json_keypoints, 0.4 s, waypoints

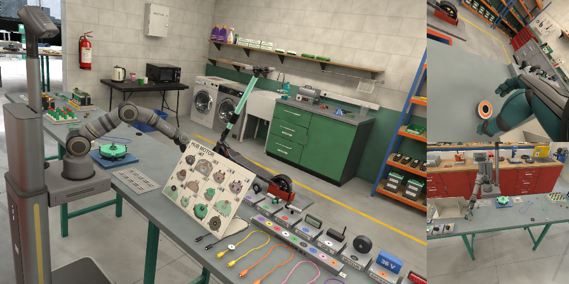R 593 -262 42, 0 0 -100, 66 -75 0, 63, tips 13 0 105, 18 74 105, 4 77 105. Base. Camera -492 -1274 773, 71 61 -34, 68 -72 15
{"arm": {"points": [593.1, -261.4, 162.4, 565.2, -230.6, 42.4, 620.3, -292.7, 42.3], "thumb": [12.8, 0.1, 104.5], "index": [17.8, 73.9, 105.3], "middle": [3.7, 77.4, 104.9]}, "base": [0.0, 0.0, 0.000]}

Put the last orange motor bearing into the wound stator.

{"arm": {"points": [593.0, -261.8, 132.5, 571.0, -238.6, 12.4, 614.9, -286.0, 12.6], "thumb": [13.3, 14.9, 104.0], "index": [17.8, 65.8, 105.2], "middle": [3.7, 69.1, 105.0]}}
